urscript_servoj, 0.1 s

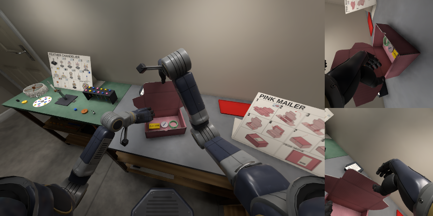R joints -10 62 -23 93 -1 -96 25, 593 1 1131, 37 5 -93, 92 12 37, 33, tips 15 23 124, 21 71 126, 4 71 126, -12 72 121, -27 74 109. L joints 55 30 -72 112 41 -63 -67, 512 101 914, 69 9 -72, -13 99 0, 34, tips 15 -23 124, 21 -71 125, 4 -72 125, -13 -71 122, -28 -73 109. Torso joints 562. Base. Head 0 47. Camera 113 1 1423, 68 0 -73, 0 -100 0
servoj([-0.1737, 1.0780, -0.4088, 1.6147, -0.0110, -1.6734, 0.4343]) # right
rq_move(166) # right
set_thumb([0.015, 0.023, 0.124]) # right
set_index([0.021, 0.071, 0.126]) # right
set_middle([0.004, 0.071, 0.126]) # right
set_ring([-0.012, 0.072, 0.121]) # right
set_little([-0.027, 0.074, 0.109]) # right
servoj([0.9530, 0.5218, -1.2518, 1.9509, 0.7074, -1.1052, -1.1644]) # left
rq_move(166) # left
set_thumb([0.015, -0.023, 0.124]) # left
set_index([0.021, -0.071, 0.125]) # left
set_middle([0.004, -0.072, 0.125]) # left
set_ring([-0.013, -0.071, 0.122]) # left
set_little([-0.028, -0.073, 0.109]) # left
set_torso([0.562])
set_base([0.000, 0.000, 0.0000])
set_head([-0.0008, 0.8199])

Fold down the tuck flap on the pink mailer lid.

servoj([-0.1708, 1.0511, -0.4149, 1.6189, -0.0193, -1.6522, 0.4390]) # right
rq_move(190) # right
set_thumb([0.016, 0.031, 0.123]) # right
set_index([0.021, 0.066, 0.124]) # right
set_middle([0.004, 0.068, 0.125]) # right
set_ring([-0.012, 0.069, 0.121]) # right
set_little([-0.028, 0.071, 0.109]) # right
servoj([1.0141, 0.4418, -1.3098, 1.8593, 0.7012, -1.0094, -1.2851]) # left
rq_move(187) # left
set_thumb([0.015, -0.031, 0.123]) # left
set_index([0.021, -0.067, 0.125]) # left
set_middle([0.004, -0.070, 0.125]) # left
set_ring([-0.013, -0.068, 0.122]) # left
set_little([-0.028, -0.070, 0.109]) # left
set_base([0.000, 0.000, -0.0003])
